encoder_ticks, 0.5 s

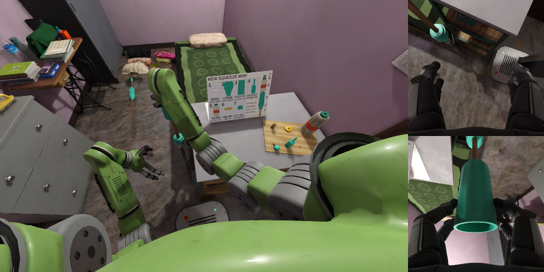R joints -28 26 24 83 126 124 60, 639 50 1098, 56 9 -82, -17 99 0, 60, tips 19 -39 146, 18 37 146, -18 34 146, -18 -36 146. L joints 15 -27 41 106 142 154 131, 388 174 942, 14 -39 -91, -95 -32 -1, 126, tips 18 74 147, 18 -74 147, -18 -74 147, -18 74 147. Torso joints 770. Base. Camera 99 -14 1601, 50 -12 -86, -23 -97 0
1727,2342,2320,2997,3483,3459,2731,60,19,-39,146,18,37,146,-18,34,146,-18,-36,146,2222,1738,2516,3251,3665,3800,3534,126,18,74,147,18,-74,147,-18,-74,147,-18,74,147,770,0,0,2048

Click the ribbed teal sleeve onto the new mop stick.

1730,2298,2189,2973,3624,3196,2901,46,19,0,131,19,-18,120,-17,-18,120,-17,17,121,2222,1739,2515,3251,3665,3800,3534,126,18,74,147,18,-74,147,-18,-74,147,-18,74,147,770,0,0,2048
